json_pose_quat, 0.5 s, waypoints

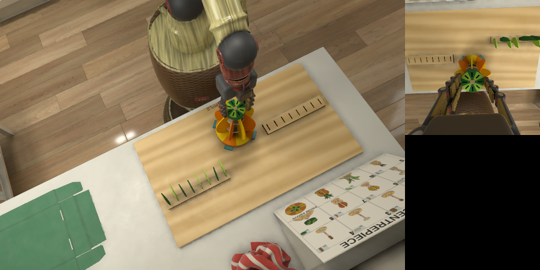R 407 102 203, 1 0 -100, 33 -94 0, 57. Camera 780 29 1028, -34 -4 -94, 12 99 -8
{"arm": {"position": [0.407, 0.102, 0.203], "rotation": [0.001, 0.986, 0.169, 0.003], "gripper": 0.057}}

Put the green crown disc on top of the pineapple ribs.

{"arm": {"position": [0.407, 0.102, 0.201], "rotation": [0.000, 0.986, 0.169, 0.000], "gripper": 0.070}}
